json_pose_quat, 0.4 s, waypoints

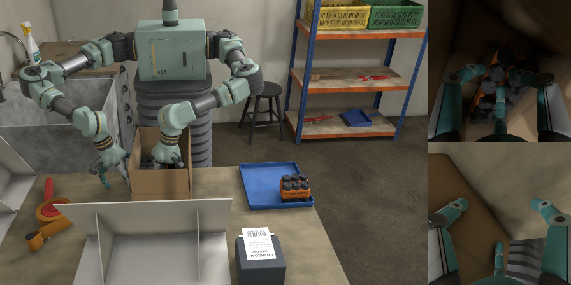R 487 -171 899, 1 31 -95, -88 -45 -16, 119, tips 0 -68 146, 58 34 147, -59 34 147. L 537 -42 929, 6 -23 -97, 84 -51 17, 40, tips 0 26 145, 32 -17 147, -19 -8 143. Base. Camera 1539 58 1695, -85 7 -53, 7 100 0
{"right": {"position": [0.487, -0.171, 0.899], "rotation": [0.137, -0.849, 0.504, 0.076], "gripper": 0.119, "thumb": [0.000, -0.068, 0.146], "index": [0.058, 0.034, 0.147], "middle": [-0.059, 0.034, 0.147]}, "left": {"position": [0.537, -0.042, 0.929], "rotation": [0.115, 0.868, 0.482, -0.027], "gripper": 0.040, "thumb": [0.000, 0.026, 0.145], "index": [0.032, -0.017, 0.147], "middle": [-0.019, -0.008, 0.143]}, "base": [0.000, 0.000, 0.000]}

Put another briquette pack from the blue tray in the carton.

{"right": {"rotation": [0.137, -0.850, 0.504, 0.075], "gripper": 0.120, "index": [0.059, 0.034, 0.147]}, "left": {"position": [0.537, -0.043, 0.929], "rotation": [0.114, 0.868, 0.482, -0.027], "gripper": 0.062, "thumb": [0.000, 0.038, 0.147], "index": [0.030, -0.017, 0.147], "middle": [-0.039, -0.023, 0.147]}}
